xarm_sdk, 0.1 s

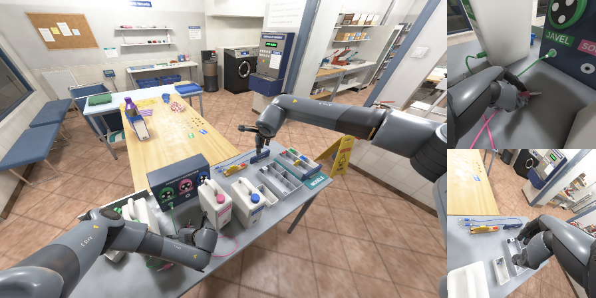R 656 -131 1268, 0 -1 -100, 97 -23 0, 34, tips 17 22 124, 26 72 124, 6 72 124, -13 40 67. L 454 189 895, 55 4 -83, 21 -97 9, 51, tips 20 -44 122, 26 -70 128, 6 -153 102, -13 -37 59. Base. Camera 135 4 1687, 77 3 -63, 4 -100 0
right.set_servo_cartesian([656.0, -130.7, 1267.7, -179.9, 0.4, 76.5])
right.set_gripper_position(301)
right.move_thumb(16.6, 21.7, 123.9)
right.move_index(25.9, 72.4, 124.2)
right.move_middle(5.6, 72.0, 124.3)
right.move_ring(-13.1, 40.3, 66.9)
left.set_servo_cartesian([453.5, 188.6, 895.2, 174.2, -33.0, 15.1])
left.set_gripper_position(451)
left.move_thumb(20.5, -43.8, 121.7)
left.move_index(25.5, -69.8, 127.5)
left.move_middle(5.6, -152.6, 101.7)
left.move_ring(-13.0, -37.5, 59.2)
base.move(0.0, 0.0, 0.0)

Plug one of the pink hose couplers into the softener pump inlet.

right.set_servo_cartesian([656.2, -130.6, 1267.6, -179.9, 0.4, 76.5])
right.set_gripper_position(300)
right.move_thumb(16.5, 20.9, 123.2)
right.move_index(26.0, 72.7, 124.0)
right.move_middle(5.6, 71.9, 124.4)
right.move_ring(-13.2, 40.0, 66.2)
left.set_servo_cartesian([455.1, 189.1, 900.1, 174.1, -32.9, 15.1])
left.set_gripper_position(320)
left.move_thumb(21.7, -50.7, 118.7)
left.move_index(24.7, -61.5, 125.8)
left.move_ring(-12.6, -36.8, 59.6)
